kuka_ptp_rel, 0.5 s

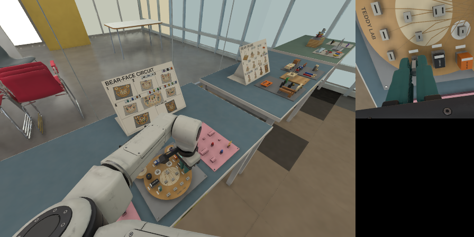R joints -47 76 108 107 -71 -78 26, 713 -64 51, 0 0 -100, 100 0 0, 11. Torso joints 457. Base. Camera 507 143 584, 57 -47 -67, -63 -78 0

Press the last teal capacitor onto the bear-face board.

PTP_REL {A1 0.10, A2 -1.00, A3 0.82, A4 -1.10, A5 1.01, A6 0.75, A7 0.49}
GRIP(0.5)
